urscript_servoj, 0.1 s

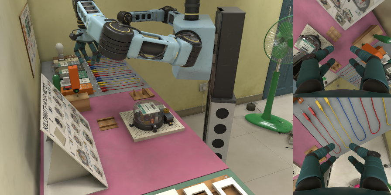R joints 101 74 -96 118 -85 93 -43, 413 -300 171, 0 0 -100, -5 -100 0, 32, tips 19 -24 131, 19 24 131, -19 24 131, -19 -24 131. L joints 109 42 -86 97 -74 104 39, 464 167 293, 0 0 -100, 95 -31 0, 37, tips 19 26 131, 19 -27 131, -19 -26 131, -19 27 131. Torso joints 672. Base. Camera 86 1116 612, 13 -88 -45, -99 -14 -1
servoj([1.7570, 1.2848, -1.6716, 2.0554, -1.4874, 1.6151, -0.7498]) # right
rq_move(182) # right
set_thumb([0.019, -0.024, 0.131]) # right
set_index([0.019, 0.024, 0.131]) # right
set_middle([-0.019, 0.024, 0.131]) # right
set_ring([-0.019, -0.024, 0.131]) # right
servoj([1.8939, 0.7354, -1.5047, 1.6935, -1.2931, 1.8181, 0.6893]) # left
rq_move(170) # left
set_thumb([0.019, 0.026, 0.131]) # left
set_index([0.019, -0.027, 0.131]) # left
set_middle([-0.019, -0.026, 0.131]) # left
set_ring([-0.019, 0.027, 0.131]) # left
set_torso([0.672])
set_base([0.000, 0.000, 0.0000])

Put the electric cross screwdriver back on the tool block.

halt
